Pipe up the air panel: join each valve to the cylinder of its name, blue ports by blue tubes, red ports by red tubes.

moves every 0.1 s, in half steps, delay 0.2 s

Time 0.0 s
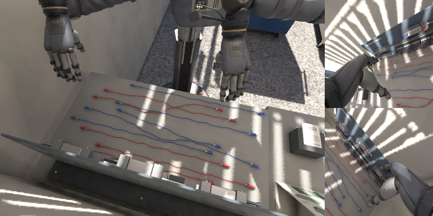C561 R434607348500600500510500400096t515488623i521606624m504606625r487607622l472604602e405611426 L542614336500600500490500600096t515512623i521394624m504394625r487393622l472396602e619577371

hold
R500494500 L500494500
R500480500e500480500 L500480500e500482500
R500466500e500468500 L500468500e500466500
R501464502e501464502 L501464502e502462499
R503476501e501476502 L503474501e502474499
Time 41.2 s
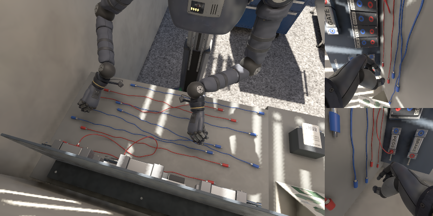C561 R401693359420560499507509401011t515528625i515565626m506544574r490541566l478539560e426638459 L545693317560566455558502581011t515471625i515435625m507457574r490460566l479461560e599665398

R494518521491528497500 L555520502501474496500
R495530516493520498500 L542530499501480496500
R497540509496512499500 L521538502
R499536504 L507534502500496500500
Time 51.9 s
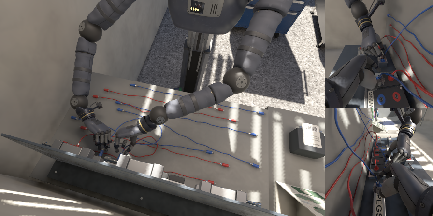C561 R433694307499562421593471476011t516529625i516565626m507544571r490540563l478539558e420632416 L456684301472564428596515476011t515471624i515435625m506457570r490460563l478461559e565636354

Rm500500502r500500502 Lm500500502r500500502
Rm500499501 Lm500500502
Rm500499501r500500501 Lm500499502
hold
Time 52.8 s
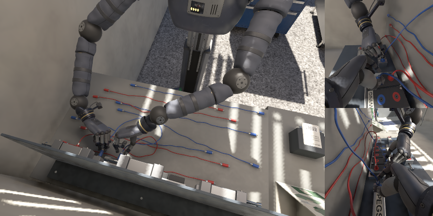C561 R433694307499562421593471476004t515533625i516560626m507544574r490540566l479539560e420632417 L456684301472564428596515476006t515468624i515438625m507456574r490460566l478461559e566636353

Rt500503500i501493500 Lt500496500i500504500
Rt500503498i501496498 Lt500496500i500504500
Rt500508497i501492497m500500498r500500498l500501498 Lt500496500i500504500
R499500498500498500500t500509497m500500497r500500497l501500497 L500500500498502501500t500498499i500502499
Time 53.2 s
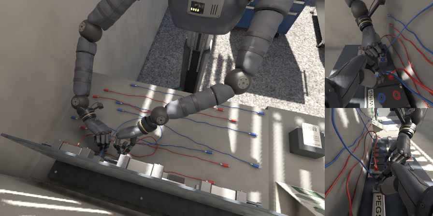C561 R434693307499561421592471476000t516535625i516556627m507543574r490540566l479539560e420632417 L457684301472564428596515476000t515464624i516441625m507456574r490460566l478461559e566635353

R498500494500496500500t500506499i500496499m500500497r500500497 L500502494498504501500t501496498i501504498m500500498r500499498l501499499
R496500489498494501500t500505499m500500497r500500497l500500498 L502502485498506501500m500500497r500500497l501499498
R497498484498494501500m500500497r500501498l500501498 L501500483500506500500t500494499i501505499m500500497l501500497
R495496483498494501500t499505498i501495498r500501498 L501498483500506500500t499493499m500500497r500500497l500500498
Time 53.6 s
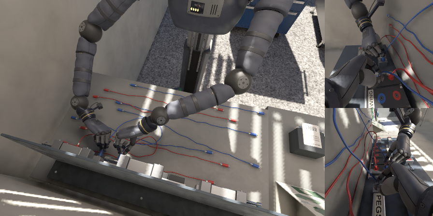C561 R433694306500561421593471478000t516536625i516556626m507544571r490540563l479539557e420632415 L457684300470563428595515474000t516463624i516443625m507456573r490460565l479461559e566634351

R492496482498496501500t499506498i501494498m500500498l500501498 L498498482t499493498i501506499m500500497r500500497l500500498
R494496481498498501500t498507498i501493498m500501498r500501498 L498500480498502501500t498492498i500507498m500500497r500500497l500500498
Rt498508498m500500497l500501498 L498502480t498492497i501508497m500500497r500500497l501499498
Ri501492497m500500497r499501498l500501498 L500504479499500498500t497492497i501509497m500500497l501499498
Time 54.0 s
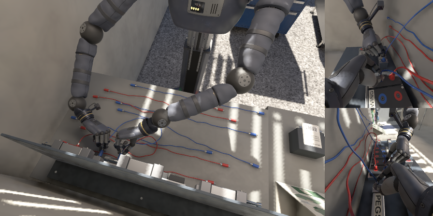C561 R433693306503560420594471482000t517536624i516555626m507544568r490541561l479540555e421632413 L456684300467563430594515470000t517462624i517443625m507456570r491460561l479461556e566631349

R494500481t497508497m500500497r499501498l500501498 L500504479m500500497r499499498l500499498
Rm500501498r500501498 Lm500500497r499499498l500500498
Rr500501498l500500499
Lm500499498r500499499l500499499
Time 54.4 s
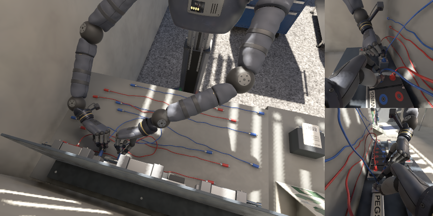C561 R433693306504560420594471482000t518536624i517555626m507544564r490542558l478542552e421632413 L456683300467563430594515469000t518462624i517443625m507456565r490459558l479459553e565630349

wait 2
R495498478498500501500 L501506477500500500500t496492498r500499499l500499499
R495498477498498501500 L502506474500502500500
R490500469496494501500 L504508467497506499500
R486502462496492499500 L505510456497508499500
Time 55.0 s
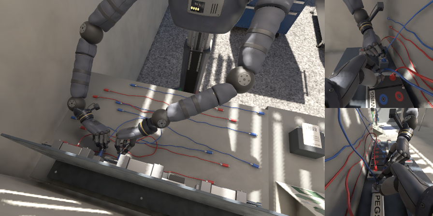C561 R433693306504560420594471483000t518537624i516555626m507545563r490543556l478542551e421632412 L456684300466563430594515468000t518462624i517444625m507455563r490458556l478458551e565629348

R484502457496492499500t497508498i501491497m500500499l500500499 L505510450498510501500t498492497r500499500
R483502453496494501500 L507506443498508501500
L507506443497502499500
R487504460
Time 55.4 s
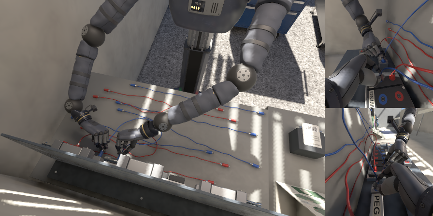C561 R433693305510558419595470490000t520539623i516558626m507545563r490543556l478542551e424632407 L456684299461562432591516461000t519462624i517443626m507455563r490458556l478458551e563624345

R490502461498502501500t495504499i501490497m500500501l501500501 Lt496496499i500509497m500500501l501501501
R492502461 L508512453r500501501
Rm500499502r500499501l501500502
Lm500501501r500501501l500500501
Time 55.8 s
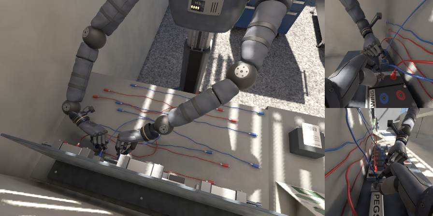C561 R432693304512558419595471493000t521539624i517558626m507545563r490543556l478541551e426632403 L456683298458562433590516459000t520460623i517441626m507455563r490457556l478458551e562621344

hold
hold
R496502489t497502499i500495498 L505508484499498498500t498498500i500505499
R504500513498502501500t499500500i500499500 L503502510500500500500t500501500i500501500m500499500
R507502515500498500500t501499500i500502500 L502500514t500502500i500499500
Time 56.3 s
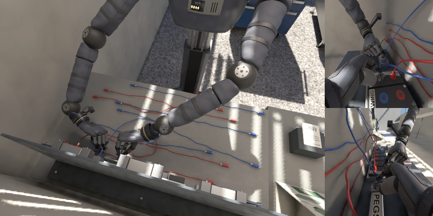C561 R432692304512558419595471493000t521538624i517558626m507544565r490542557l478541553e424632406 L457683298458562433590515458000t520459623i517440626m507456565r490458557l478459552e564621344

R507494517t501498500i500504500 L505494515t501503500i500498500
R507476536t501496500i500505500 L508478533t501504500i500497499
R506460553500504500500t499493500i499507500m500500502r500500502l500499501 L512464551t499507500i500496499m500500502r500500502l500501501
R496460556503514501500t497494500i499504500m500499505r500498503l500500503 L530466549499490498500t497508500i499498499m500501505r500501504l500502504
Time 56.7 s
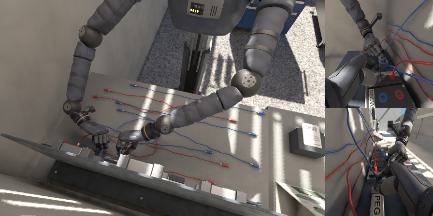C561 R433693306512558419595471494001t520536624i517559626m507544565r490542557l478541553e421631410 L457684299459562433590516459000t520461623i516437627m507455565r490458557l478459552e568625344

R487468546503524501500t496496500m500500504r500499506l500498505 L549476531499478498500t496507501m500500504l500500503
R478484530505530503500t496499500m499501504r500499505 L563492506499470496500m500500503r500500504l500500503
R471494513506532505500m499501504r500500504l500500502 L565506488499466496500t498502501m499500502r499499503l500500502e537554543
R466502504506534505500m500500502l500500502 L565516482499464496500m499500502r500500502
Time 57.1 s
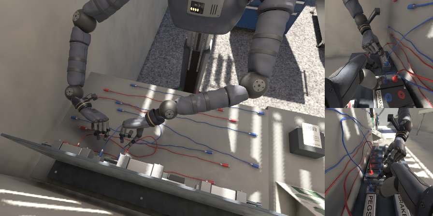C561 R431685318501559420594472480010t517529624i516565626m507544569r490540562l478540557e412624430 L465677309466562429594514468010t517470624i515435625m507456569r490459561l478460556e582639350

R464504505508536504500t499500500m500500502r500500502 L563518480499466496500m500500502r500500502l500500502
R463504508508536504500m500500502 L562518483498466494500m500500502
R463500508506534505500l501500501 L560516483498464494500m500500502r500500502l501500501
R463502508506534505500 L560516483499464496500m500500502r500501501
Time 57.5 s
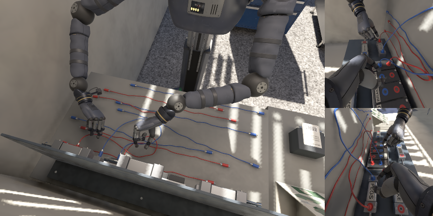C561 R423685320478563426586477455010t515529624i516565626m506544572r490540565l478539559e410622435 L480680305488562423599511493011t516471625i515435625m506456571r490459564l478460558e588648359

R463502508506536505500m500500501 L560514483499466496500r500501501l501501501
R462502506506536505500 L562516483498466494500m500500502
R464504505506536505500 L561516481498466494500
R464502505506536505500 L559516481498466494500
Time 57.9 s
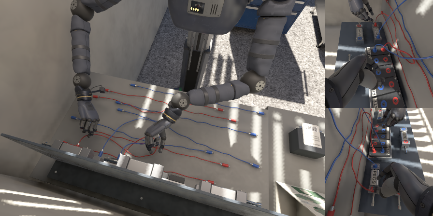C561 R414686322458566437572482433010t515529624i516565626m506544574r490540566l479540560e410621438 L494683301510562422598508519011t516471625i515435625m506456573r490460566l479460559e590653367

R464504505508536504500 L559516481498466494500
R462506506508536504500 L561516481499464496500
R462508506506536505500 L561516481499464496500e497506509
R459510504506534505500 L563518480498466494500
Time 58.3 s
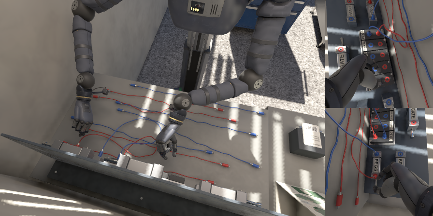C561 R404687324441567454552488416010t515529624i516565626m506544574r490540566l479540560e411623437 L508687297532560427590505543011t516471625i515435625m506456574r490460566l479461559e589656371

R461514504506534505500 L562516478498466494500
R461516504506536505500 L562516478498466494500
R461518504508536504500 L561516481499466496500
R459518504508536504500 L560518479499466496500
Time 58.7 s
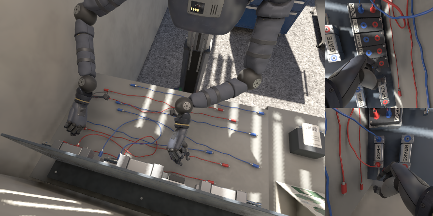C561 R396689325431567471532492406010t515529624i516565626m506544574r490540566l479540560e413626435 L521690293549559436578503563011t516471625i515435625m506456574r490460566l479461559e589657372

R463520501506534505500 L555520476501468496500
R465532488506528505500 L544528467501474496500
R469540474505522503500 L527538460499480496500
R479540467503512501500 L511538461499488498500
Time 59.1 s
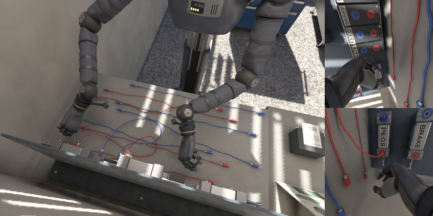C561 R388693327425565494506497400010t515529624i516565626m506544574r490540566l479540560e417632429 L535694289566557450560501580011t516471625i515435625m506456574r490460566l479461559e587657373

R489534470501504502500 L501532468
R495518483 L498516482
R499504496
R501498502
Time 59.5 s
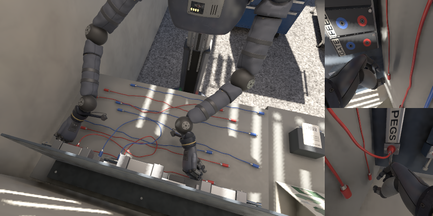C561 R382701321424564504495500400010t515529624i516565626m506544574r490540566l479540560e424638418 L538702281571556457552500586011t516471625i515435625m506456574r490460566l479461559e580654369

hold
hold
hold
R496508489 L520502492500502500500
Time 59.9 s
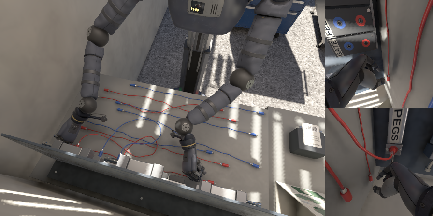C561 R382702321423564503495500400010t515529624i516565626m506544574r490540566l479540560e425639417 L538702281571556457552500585011t516471625i515435625m506456574r490460566l479461559e579653368

R493516479500498500500 L541506485
R498524482 L545518484500504500500
R501528491 L532532488
R501528497 L517534495
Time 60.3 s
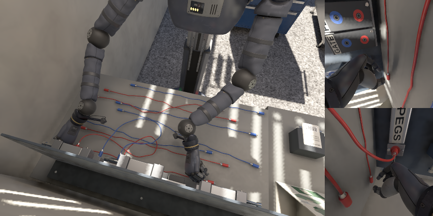C561 R381704319424564503496500400010t515529624i516565626m506544574r490540566l479540560e427639414 L542703279571556456553500585011t516471625i515435625m506456574r490460566l479461559e583654368

R498520501 L502528499
R499512503 L496516501
hold
hold
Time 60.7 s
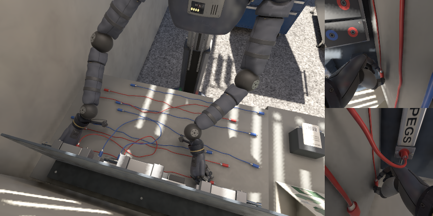C561 R381709317423564503496500400010t515529624i516565626m506544574r490540566l479540560e430641411 L547710277570556455554500584011t515471625i515435625m506456574r490460566l479461559e584654368

Ri499499499
hold
hold
Rt501499501 Lt501501499
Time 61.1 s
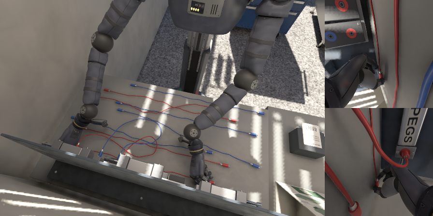C561 R381710317423564502496500400010t514529624i515565625m506544574r490540566l479540560e430641411 L546710277570556455554500584011t515471625i515435625m506456574r490460566l479461559e584654368

hold
hold
L500500500501498504500t501499500i500501500
L501498502504498507500t501494499i501506499m500500498r500500498l500500499
Rt502498500 L499498504505496509500t501493499i501507498m500500497r500500497l500500497
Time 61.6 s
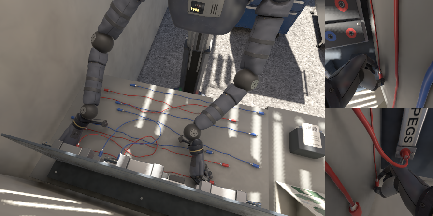C561 R382710317423564503496500400010t514529625i515565625m506544574r490540566l479540560e430641411 L547710277570556456554500584011t515471624i515435625m506456574r490460566l479461559e584654368

L499498504505496509500i501506498m500500497r500500497l501500497
Ri500500501 L497498503507496508500t500499500i499500500m500500497r500500497
Rt503499500 L499500503504498507500m500500497r500500497l500500498
Lm500500497
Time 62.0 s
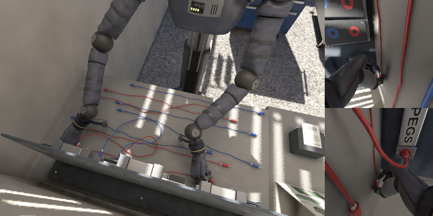C561 R382710317423564503496500400011t514529624i515564625m506544574r490540566l479540560e430641411 L546709278567563460551500586004t515467623i516440624m506456571r490460563l479461557e585654369

Li500501500r500499498l500499499
L500500500i500501500
Lt500501500r500499501
Rt502504500i501494500 Lt500499500m500501501l500500501
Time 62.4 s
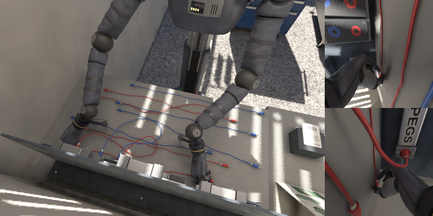C561 R382709317423564503496500400011t515528624i515565626m506544574r490540566l479540560e430641411 L546710279566564460551501586005t515467623i515439625m507456568r490459560l479460555e585654369

Rt501505500i501493500 Lt501496499i501505499m500501500r499500500l501500500
Rt500505500i501492499 Lt501495499m500500498r499499498l500499498
Rt500505500i501491499 Lt501494499i501506498m500500497r500500497
Rt500502500 Lm500500497r500499497l500500498
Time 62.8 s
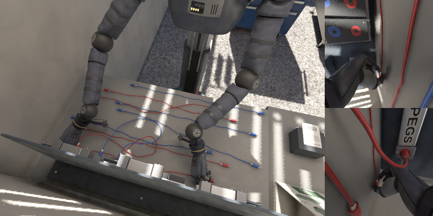C561 R382709317423564502496499400005t515532624i515560626m506544574r490540566l479540560e430641411 L546709279566564460551501586003t515466623i516440625m507457568r490459560l479460555e585655369

Rt501506498i502491497m500500499r500500499l500500499 Lt500495499m500500497l500500498
Rt502513495i503486494m500500497r500500497l500500497 Li500504499m500499498r500499498
Rt502518493i503482492
Rt502517494m500500497r500500497l501500497 Lt501495499
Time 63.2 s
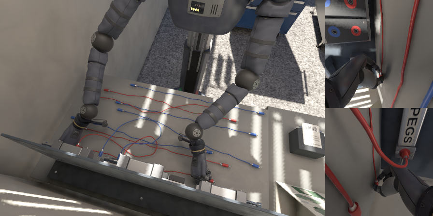C561 R382709317423564502496499400003t515533624i516558626m506544574r490540565l479540559e430641411 L546709279566564461551501586003t515466624i516441624m507456564r490458558l478459552e585655369

Rm500500497r500500497
Rm500500497l501501498
Rm500500497r500500497l500500498
hold
R499500503m500500497r500501497l500500498 L500498500
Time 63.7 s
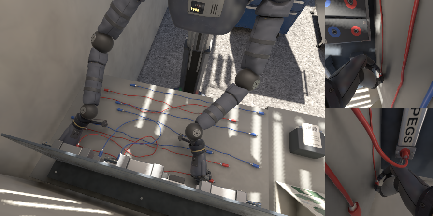C561 R382709317423564502496499400002t515534624i516557626m506544569r490540561l479540555e430641411 L546709279566564461551500586003t515466624i516440624m507455564r490458557l478459552e585655369

R500484508502496499500e479486515 L502482506502502499500e516500499
R503464518504492501500t502514496i503485495m500500497r500501498l500501498e463476535 L502464514502506499500e533504504
R510448539506486505500t501512496i502487495m500500497e448468560 L504454534501514497500e554512519
R519448553508478506500t501507498i501492497r499501499 L505454551501522497500e567516527
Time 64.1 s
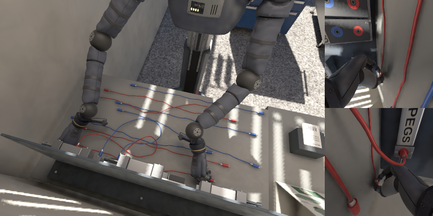C561 R382707318423564502498500400002t515534624i516557625m506544566r490541558l479540553e429640412 L546707279566564460552500585003t515466624i516440625m507455564r490458557l478459552e587655369

R522452543513472507500t501508498i501491497l500501499 L488466548501528497500t501494498i501506498
R523458520513468507500t502511497i502490497r500501499 L466480532501532497500t501492498i501508498m500500499
R522464504513468507500t502513496i502488496m500501499r500501499 L453490519503532497500t501494498i501506499l500499499
R520468498515468508500t502515495i502486495r500501499 L450494514503532497500i501505499
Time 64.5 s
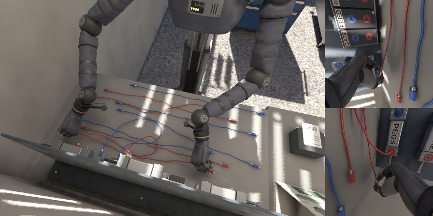C561 R386695327421560491518509402003t515533624i516557626m507544563r490542557l478542551e416630427 L543698289557563448569498573002t515465624i516441624m507455564r490458557l478459552e600657374

R520466498513468508500t502513496i502488496 L448492516503532497500
R523462499513468507500t501508498i501492498 L449490518503534497500i501506498l501500500
R523462501513468507500 L451490517501534497500
R521464500513468508500t501509498i501491497m500499501 L450492516501532497500
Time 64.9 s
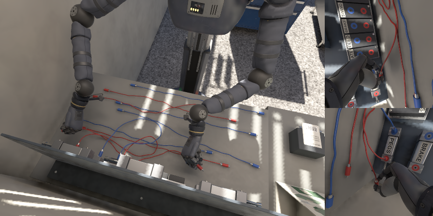C561 R391688326421557477540520411003t515533624i516557626m507545562r490543556l478542551e410621430 L531697292545563437584494554003t515465624i516441625m507456563r490458557l478458551e601656372

R521466500513470508500t501508498i501492497 L450494514503532497500
R521466500513470507500 L448492514503534497500
R521466500513468507500r500500501 L450490516503534497500t501492498
R521464500513468507500t502509497i502491497 L451492517503532497500t500493499i500505499m500500501
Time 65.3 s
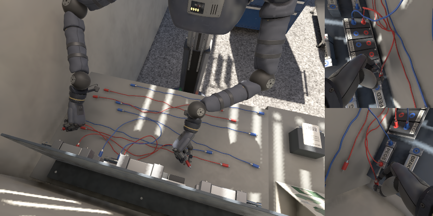C561 R396680326425555465558531425003t515533624i516557626m507545563r490543556l478542551e406611431 L520695295529563428595491531003t515466624i516441625m507456563r490458557l479458551e601654368

R521464500513468508500 L452492515502532499500t501492498i501506498e498478467
R521464500513468508500i501492498 L452492513504532499500t501493498i501505498
R523466499514468506500t501508498 L452492513503532497500t501492498i501507498
R520466498515468508500t501509498i501491497 L448492514503534497500t501491497i501509498m500499499
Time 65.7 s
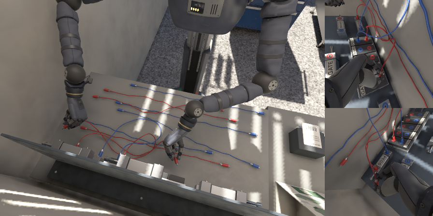C561 R401673325431555452572541444003t516533624i516557626m507545563r490543557l478542551e404603431 L508693298513564424599489507002t515465624i516440625m507456564r490458557l479458551e600650362

R520464498513468508500t501508498r500500499 L448492514503534497500t501493498i501507499
R519464500513468507500 L450492514503534497500i501507498
R518466498513468507500i501492497 L450494509504532499500t501491497i501509497
R518470490513470507500l500500501 L452498500504530499500t501489496i501511496
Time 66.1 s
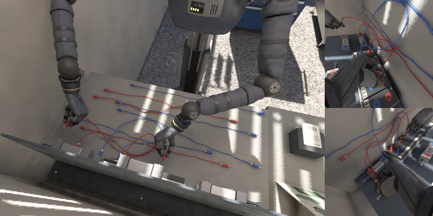C561 R405666325439556444579549464003t516533624i516557626m507545563r490543556l478542551e403599431 L498692301498565424598486485003t515465624i516440625m507455563r490458557l479458551e598645356

R510486472511476507500 L459508482501524497500t502487496i502512496r499499499
R502502453508482506500 L465518463501516497500t502489497i502510497
R495514449505488503500 L476522457502508499500t501491497i501508497
R493516458 L486518462t501489497i501510497
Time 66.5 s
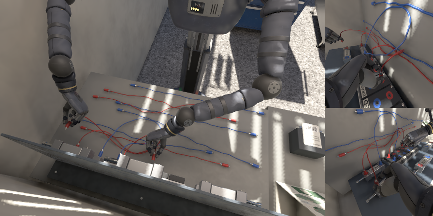C561 R408662319449559437582556486003t516533624i516557626m507545563r490542556l478542552e403598425 L487693298483567427592485465002t515465624i516441625m507455563r490457556l478458551e589635346

R495510478 L496510480t502491497i501508497
L499500496t502493498i501506498
hold
Lt501493498
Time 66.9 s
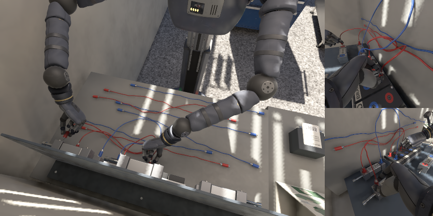C561 R407664313451559436582556488003t516533624i516557626m507545563r490542556l478542552e405600420 L485696293483567428592485464002t515465624i516441625m507455563r489457556l478458551e584632345

R500502500 Lm500501501
hold
hold
hold
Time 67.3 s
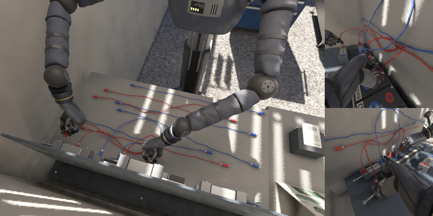C561 R407664313450559436582556488003t516533624i516557626m507545563r490542556l478542552e405600420 L485696293483567428592485464002t515465624i516441625m507455563r489457556l478458551e584632345

hold
hold
R501498496502498499500t501512496i502488496r500500501 L501500502495504504500t501489496i501510497r500500501l500500501
R499498490502496499500t501514495i503486495l501500500 L501500502489508506500t501487495i502512496
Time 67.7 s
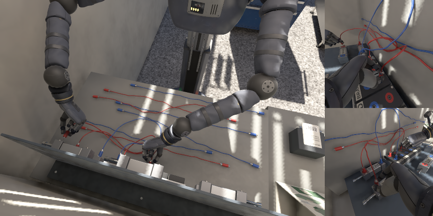C561 R407664313450559436582556488003t516533624i516557626m507545563r490542556l478542552e405600420 L485696293483567428592485464002t515465624i516441625m507456564r489457556l478458551e584632345

R498496488502496499500t501515495r500501500 L501500496t501486495m500499499r501500500
R498498488i502485495l500500499 L500500492r500500499l500500499
R498500488t501514496m500501499l500500499 L499500490498500501500t502487496
R496500489498500501500 L498500488
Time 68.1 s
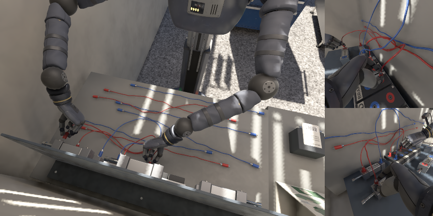C561 R407664311452560436582556491002t516534624i517557626m507545563r490543557l478542552e405601418 L485695292478563425591486462002t515464624i516441625m507455563r490457557l478458552e586633345

R497500490 L499500490500498500500
R500500492496502501500t501516494i503482492 L500500492500494500500t501486495i502514495
R499500490494504502500t502519493i504479491 L499502490498492501500t501483494i503517494
R498500488494506502500t502522491i505476489 L500502487498490501500t502480492i504520492
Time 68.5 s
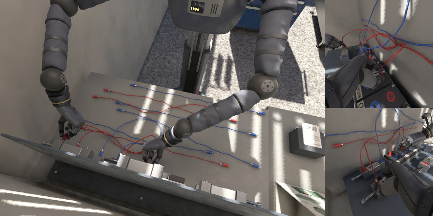C561 R406664310452559435582556490002t516534624i516557626m507546562r490543556l478542551e406601416 L484695291480563425592486463002t516464624i516441625m507455563r490457556l478458551e584633345

R497500484494506502500t502525490i505474488 L502502485498490501500t502477490i504523490
R497500482494506502500t503528488i506471486 L501504483497492499500t503474489i503525488
R494500481t502529487i506470484 L498504482497494499500t503472487i502528486
R493502479496500501500e501496491 L500502479t505472487
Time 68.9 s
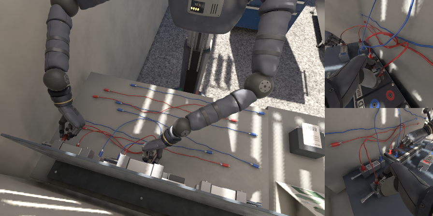C561 R406664309448556436581557484002t516535624i516557626m507546563r490543556l478542551e406602416 L485695290484561423594485469000t515463623i517441625m507455563r490457556l478458551e583636348

L502504479i505527487
L502504479500498500500t504472487
hold
hold
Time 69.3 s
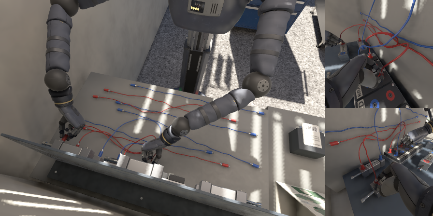C561 R406664309448556435581557484001t517535624i516557626m507546563r490543556l478542551e406601416 L484695290485561422594485470000t516463623i517442625m507455563r490457556l478458551e582636348

hold
R498500492t500515495i502484494 L501502491500500500500t501485495i501514495
R501498502500500500500t500499500i500499500 L503500501t500499500i500501500
R501500502t500499500i500501500 L501500502500500500500t500501500i500499500
